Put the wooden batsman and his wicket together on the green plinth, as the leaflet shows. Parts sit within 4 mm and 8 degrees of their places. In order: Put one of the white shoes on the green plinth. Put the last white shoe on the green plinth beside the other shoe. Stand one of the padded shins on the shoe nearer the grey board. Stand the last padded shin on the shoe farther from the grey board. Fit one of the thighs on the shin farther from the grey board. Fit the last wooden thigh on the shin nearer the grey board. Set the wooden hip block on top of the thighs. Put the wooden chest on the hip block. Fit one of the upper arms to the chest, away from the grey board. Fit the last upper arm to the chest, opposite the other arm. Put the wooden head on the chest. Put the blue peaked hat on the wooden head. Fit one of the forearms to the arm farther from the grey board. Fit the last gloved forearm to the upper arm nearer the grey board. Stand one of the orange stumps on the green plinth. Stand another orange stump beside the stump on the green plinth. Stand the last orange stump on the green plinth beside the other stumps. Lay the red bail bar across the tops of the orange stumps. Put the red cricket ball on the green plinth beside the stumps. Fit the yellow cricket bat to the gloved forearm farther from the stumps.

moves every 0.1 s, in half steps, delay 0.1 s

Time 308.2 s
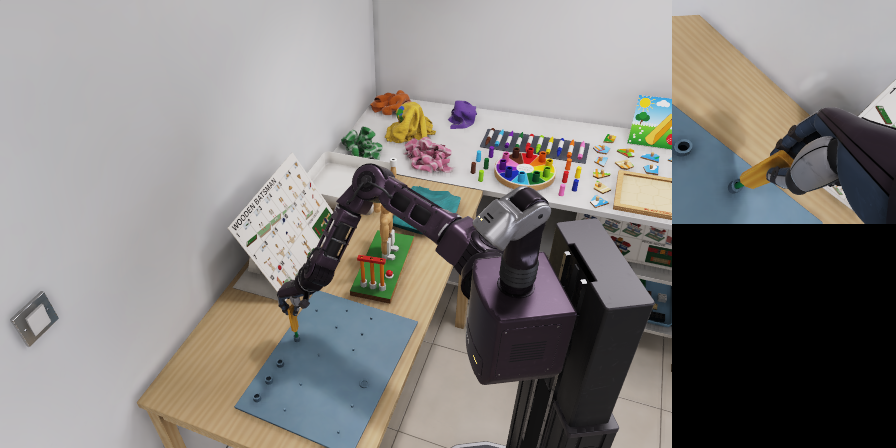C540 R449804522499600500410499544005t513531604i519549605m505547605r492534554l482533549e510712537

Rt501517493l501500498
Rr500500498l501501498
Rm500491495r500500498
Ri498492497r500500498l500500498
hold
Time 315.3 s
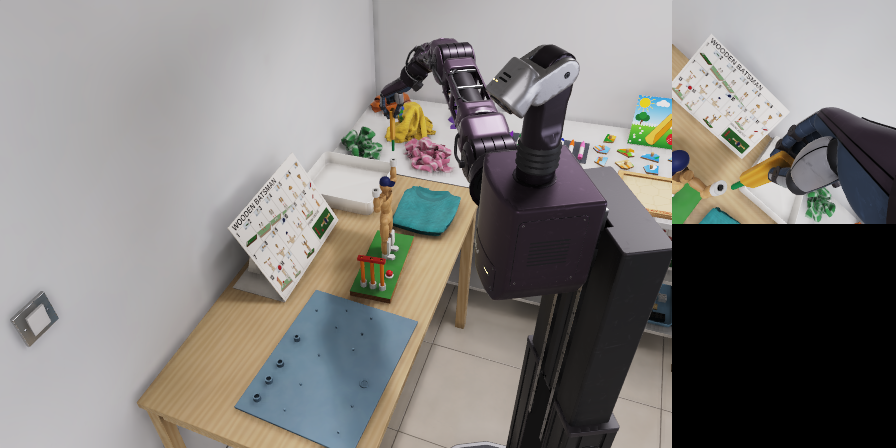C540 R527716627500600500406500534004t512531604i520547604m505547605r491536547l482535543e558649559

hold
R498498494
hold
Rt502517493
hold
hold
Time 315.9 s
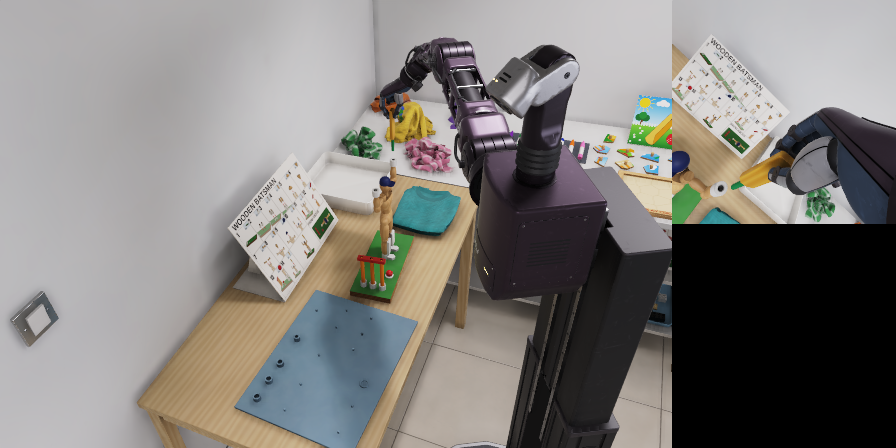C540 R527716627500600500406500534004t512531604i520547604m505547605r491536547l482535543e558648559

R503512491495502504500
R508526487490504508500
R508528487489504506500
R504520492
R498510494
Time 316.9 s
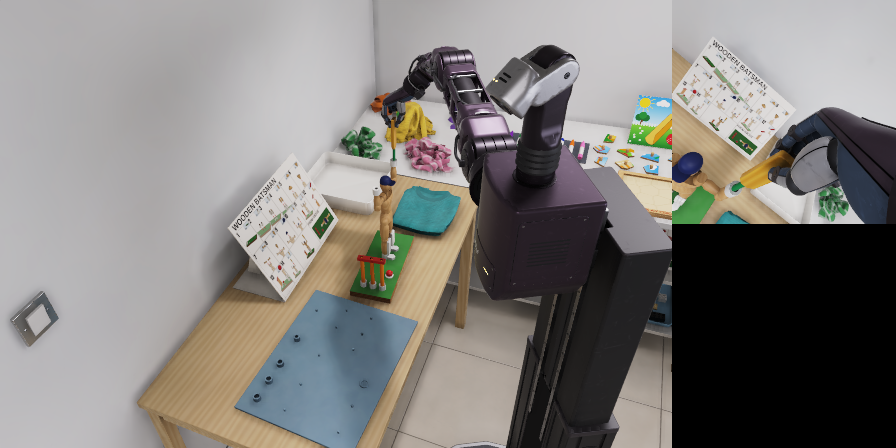C540 R528723625496600494407499536004t512531604i520547604m505547605r491536547l482535543e559653560

hold
R499500496
hold
hold
R499496496
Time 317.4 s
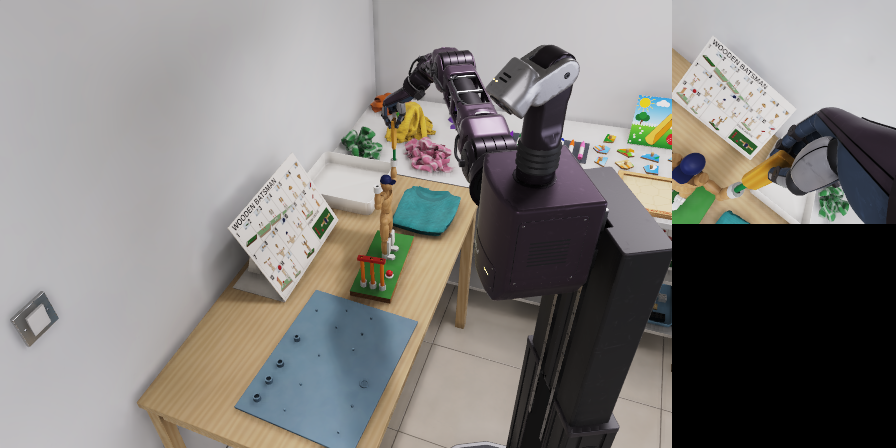C540 R528723625496600494407499536004t512531604i520547604m505547605r491536547l482535543e559654560

R499492496
R499488496
R497484497504500499500t503517493i498492497
R492480501511496496500
R491482503513494496500
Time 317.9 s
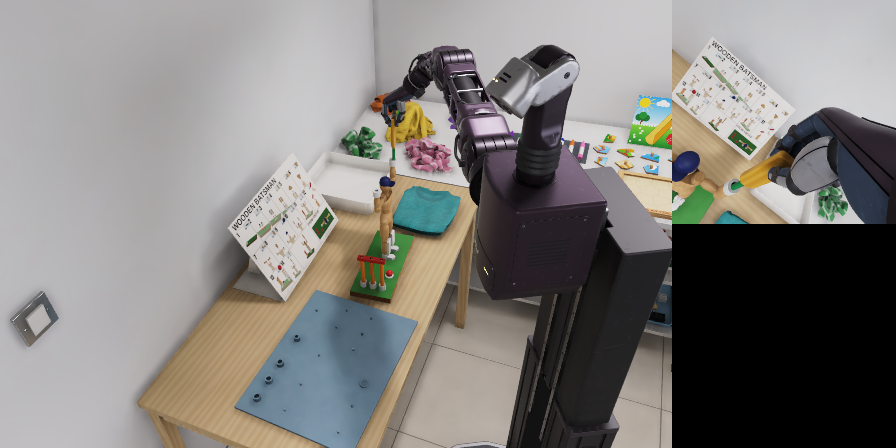C540 R528721626497600496407499536004t513531604i519548605m505547605r491536547l482535543e559651560

R494490500
hold
hold
hold
R504504499491500503500
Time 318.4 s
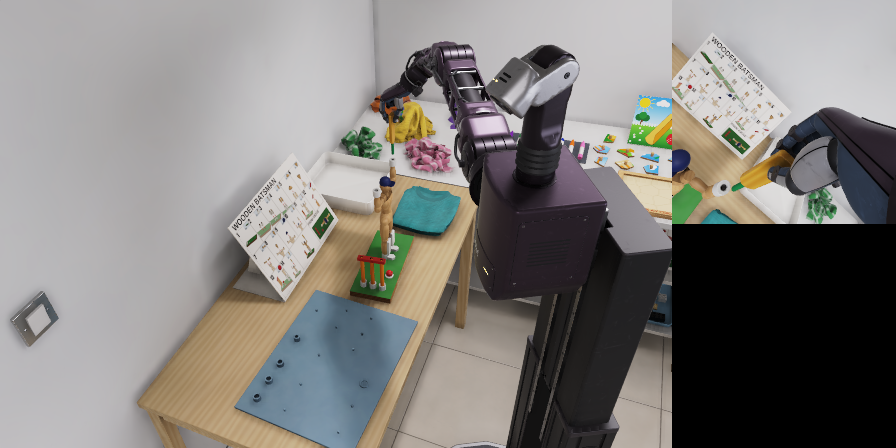C540 R527719626499600500406499534004t513531604i519548605m505547605r491536547l482535543e558650560

R508508497484498508500
R505512496485498507500
R500510494491498505500
R500508494
R499506492
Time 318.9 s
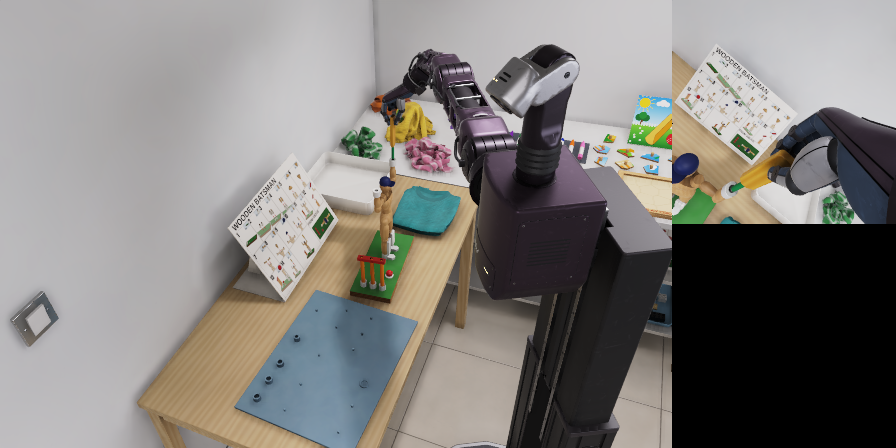C540 R528722627494599491405498533004t513531604i519548605m505547605r491536547l482535543e559663561

R499508492
R499508492
R500506494
R498502494
hold
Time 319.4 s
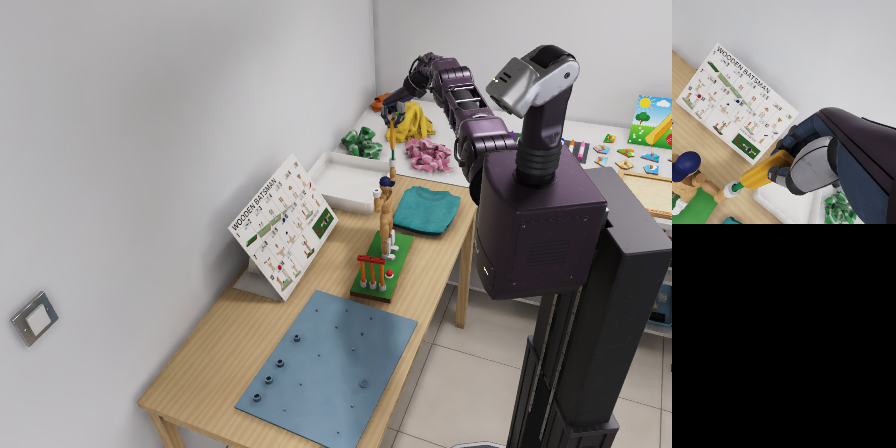C540 R528724627494599491406498533004t513531604i519548605m505547605r491536547l482535543e559664561

hold
hold
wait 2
R499498490
hold
Rt501517494
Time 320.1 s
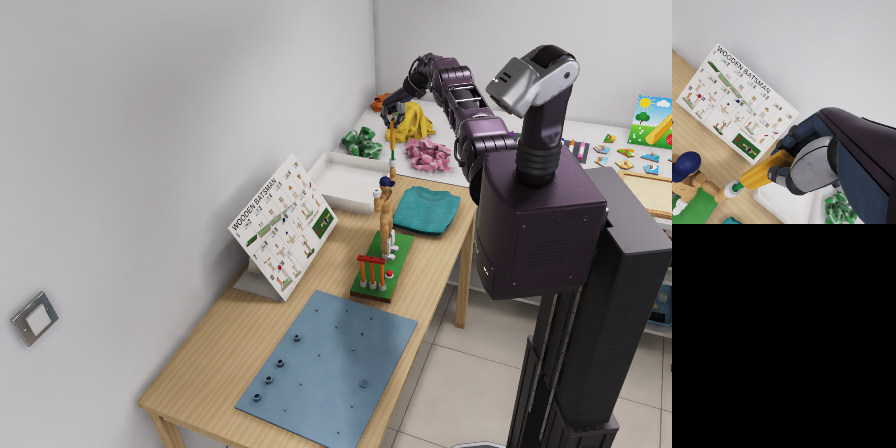C540 R528724626494599491405498533004t513531604i519548605m505547605r491536547l482535543e559663561

hold
hold
R500502494
R500508494
R500510494
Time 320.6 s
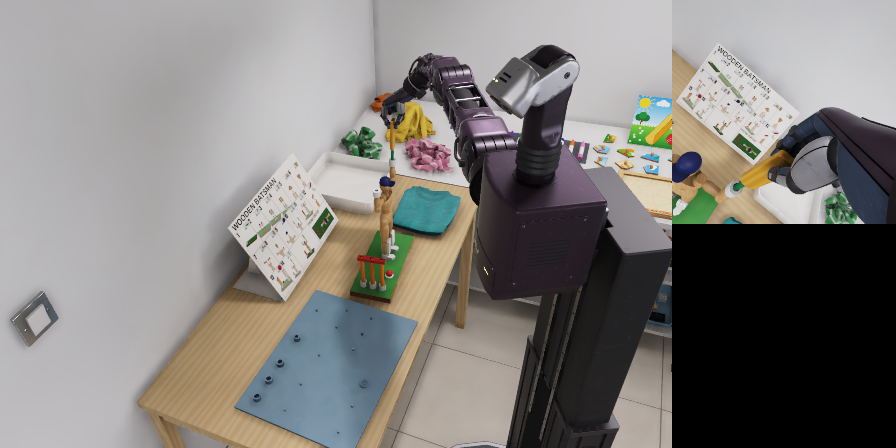C540 R528724626494599491405498533004t513531604i519548605m505547605r491536547l482535543e559663561

R499510492
R499510492
R499510492t501513495i499493497m500494497
Rt500504498i500498499m500498499
Rt500499500i500501500m500501500
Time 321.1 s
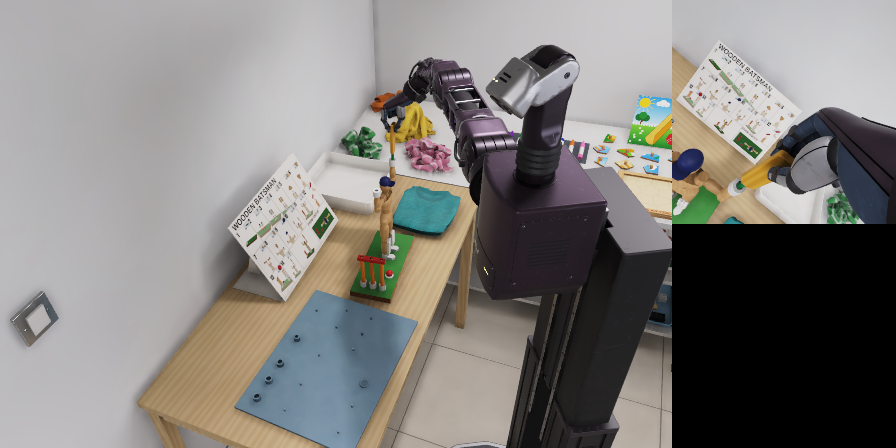C540 R528727626494599491406498533005t512530604i519548605m505548605r491536547l482535543e559665561

Rt500497500i500503500m500503500
Rt500495500i500505500m500505500
R498498494t500490500i500510500m500511500r500498502l500499503
Rt500492500i500507501m500508500r500499502
Rt500495500r500498506l501498505
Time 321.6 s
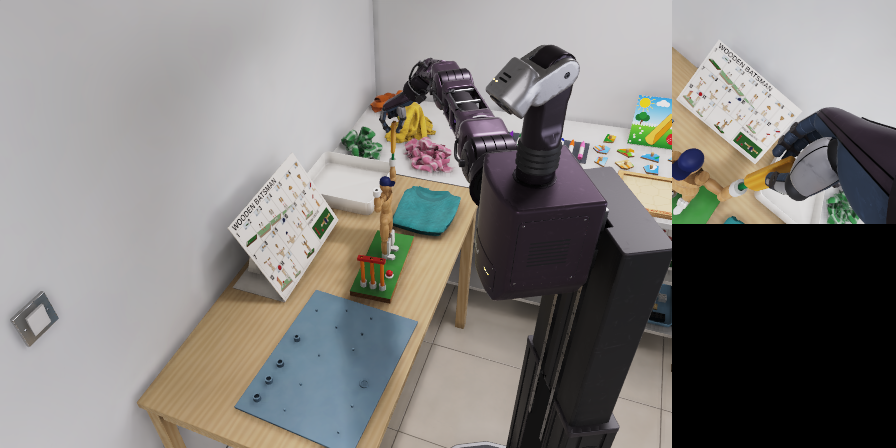C540 R528727626494599491405498533023t512521604i519557605m505557605r491535549l482534545e559666561

Rr500500504l500500503
Rr500500503
R500494494i501500500r500500502l500500501
R500480494l500500501
R499462492r500500502
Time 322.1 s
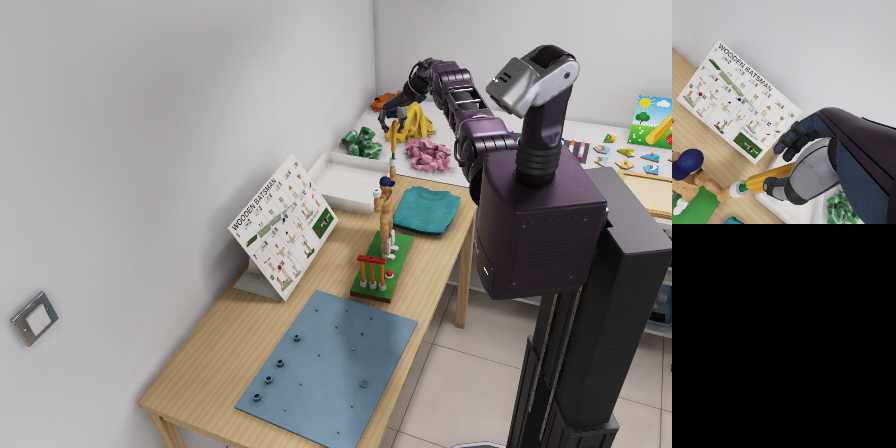C540 R528726626494599491406498533026t512520604i520558606m505558605r492534554l482534548e559664561

R504444486l500500501
R512434479t500495500i500506500m500506500r500500501
R531442460t500491500i500510500m500510500
R551460439
R563486424
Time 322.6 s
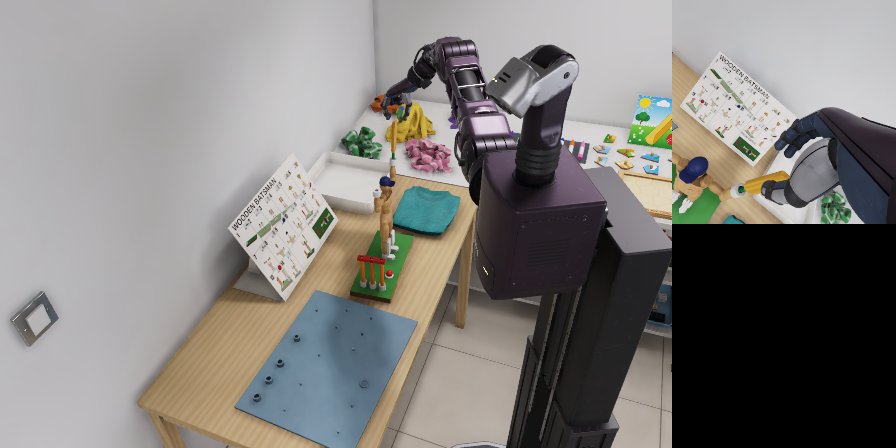C540 R534713619494599491406497533041t512513604i520566606m505567605r492534555l481534549e562641558

R563506424
R558522432
R552532441
R539536453
R526532464
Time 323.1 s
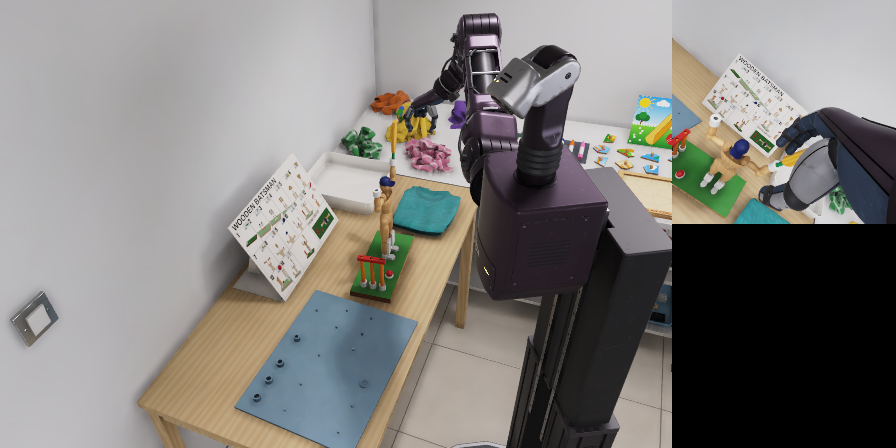C540 R548718604494599491406497533044t512511604i520568606m505568605r492534555l481534549e571631553

R512518479499500498500
R503506491
R499500496
hold
hold
hold
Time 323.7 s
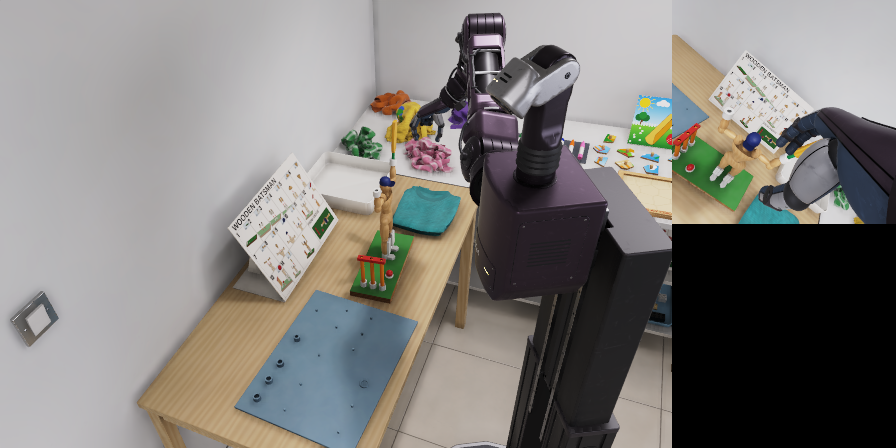C540 R550721601494599491406498533044t512511604i520568606m505568605r492534555l481534549e572631553

hold
R498500501
R496500501
hold
hold
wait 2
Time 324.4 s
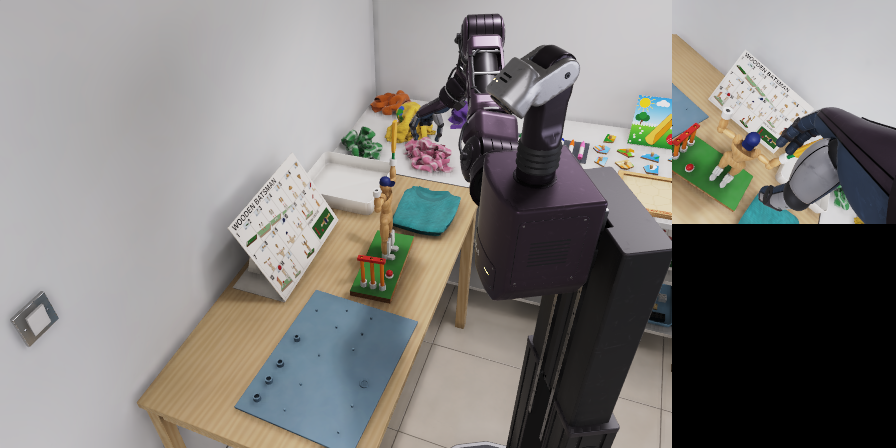C540 R550721602495599491406498533044t512511604i520568606m505568605r492534555l481534549e572631554

hold
hold
hold
hold
hold
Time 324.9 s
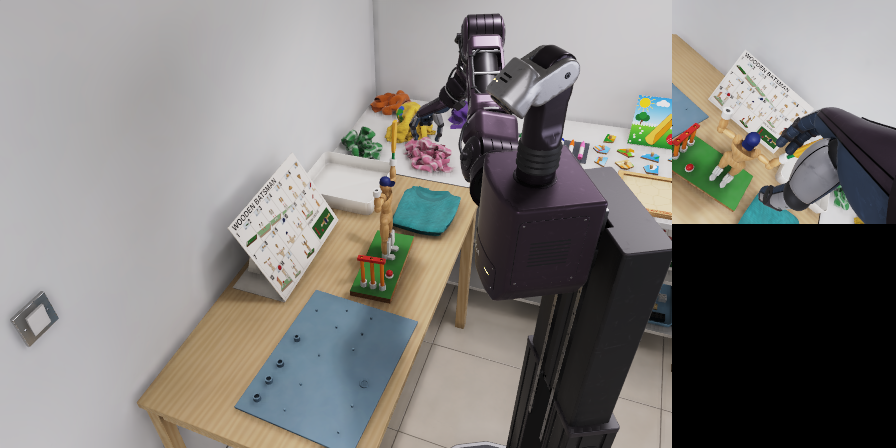C540 R550721602495599491406498533044t512511604i520568606m505568605r492534555l481534549e572631554

done
